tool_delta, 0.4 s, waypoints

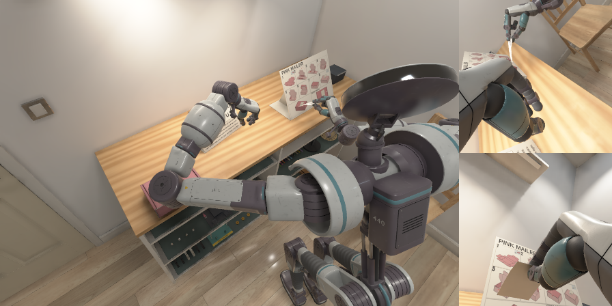R 454 806 1057, -45 38 81, 4 -90 44, 0, tips 22 49 153, 25 65 155, 8 56 79. L 75 794 897, -7 98 20, -94 0 -35, 12, tips 21 -42 153, 30 -74 155, 6 -74 154. Base. Camera 1839, -1 75 66, 100 1 0

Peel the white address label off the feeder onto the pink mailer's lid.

R500500499500500500501t502505499i501495498m500500500 L500499501500500498499t500501500i500500500m500500500 B449563537
